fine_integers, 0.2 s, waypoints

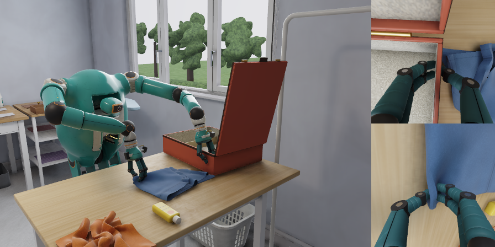R 496 -101 37, 24 3 -97, 96 11 24, 5, tips 0 -10 144, 12 13 146, -12 12 145. L 655 209 76, 36 -4 -93, -16 -99 -2, 0, tips 0 16 144, 12 -1 144, -12 -1 144. Base. Camera 1547 -903 624, -66 71 -25, 73 68 -1
49632,-10090,3655,19750,22100,2722,485,0,-976,14384,1152,1274,14590,-1151,1164,14517,65535,20935,7608,30645,-2514,5806,10,0,1647,14438,1151,-72,14381,-1152,-72,14383,0,0,0

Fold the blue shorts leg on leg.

49814,-9608,3558,19748,22095,2659,0,0,1339,13047,1151,-850,13603,-1151,-542,13723,65729,21405,7915,30672,-2448,5936,0,0,-794,13183,1151,1487,13419,-1151,1217,13611,-9,4,2
